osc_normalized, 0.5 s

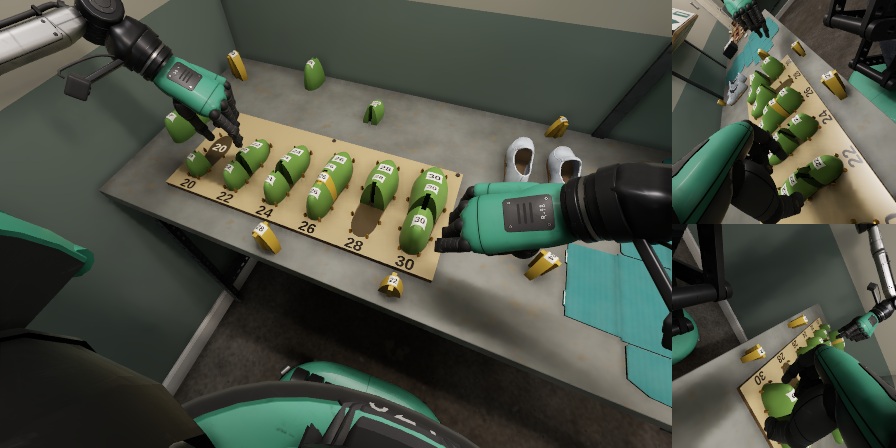R 348 -60 106, 28 9 -95, -27 96 1, 29, tips 15 16 124, 15 78 125, 6 44 74, -10 40 66, -21 39 60. L 445 380 94, 14 0 -99, 0 100 0, 28, tips 15 -17 124, 15 -77 126, 6 -44 71, -10 -40 63, -21 -39 56. Base. Head 20 51. Camera 123 26 466, 48 22 -85, 34 -94 -4

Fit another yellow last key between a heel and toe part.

[-0.028, -0.035, 0.000, 0.021, -0.062, 0.097, 0.40, 0.000, 0.000, 0.000, 0.000, 0.000, 0.000, 0.000, 0.000, 0.000, 0.000, 0.000, 0.000, 0.000, 0.000, 0.000, 0.481, 0.171, 0.093, -0.025, 0.180, 0.222, 0.34, 0.000, 0.000, 0.000, 0.000, 0.000, 0.000, 0.000, 0.000, 0.006, 0.001, 0.004, 0.015, 0.000, -0.001, 0.014, 0.000, 0.000, 0.000, 0.000, 0.000]
